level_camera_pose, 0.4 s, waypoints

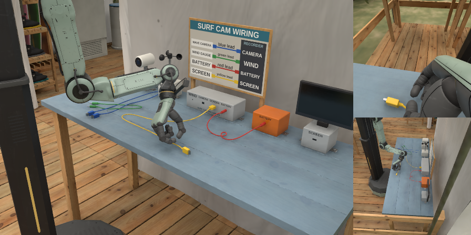R 3 654 1197, 50 83 -25, -73 24 -64, 0, tips 22 42 129, 24 71 131, 7 53 90, -13 48 80. Base. Camera 1491, 0 42 91, 100 0 0
R501663549550583475427524436000t500500500i500500500m500500500r500500500 B500500500

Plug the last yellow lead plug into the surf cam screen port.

R507667541547585475428521434001t500499500r500501500
